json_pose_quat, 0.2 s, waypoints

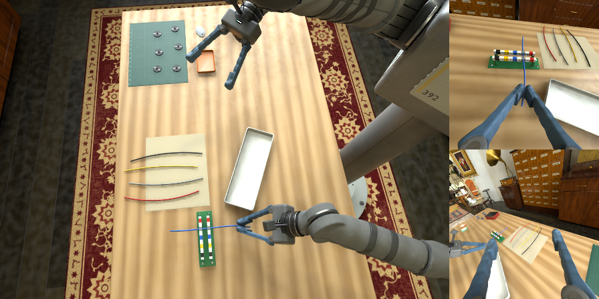R 343 -528 1068, 92 -3 -39, -6 -100 -7, 124. L 580 -222 836, 42 -60 -68, -83 -56 -1, 1. Camera 691 -215 1703, -29 -21 -93, -62 79 1
{"right": {"position": [0.343, -0.528, 1.068], "rotation": [0.012, -0.831, 0.045, -0.554], "gripper": 0.124}, "left": {"position": [0.580, -0.222, 0.836], "rotation": [0.184, 0.811, -0.429, 0.353], "gripper": 0.001}}

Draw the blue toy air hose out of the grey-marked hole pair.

{"right": {"rotation": [0.011, -0.831, 0.046, -0.554]}, "left": {"position": [0.549, -0.181, 0.836], "rotation": [0.191, 0.800, -0.455, 0.340], "gripper": 0.000}}
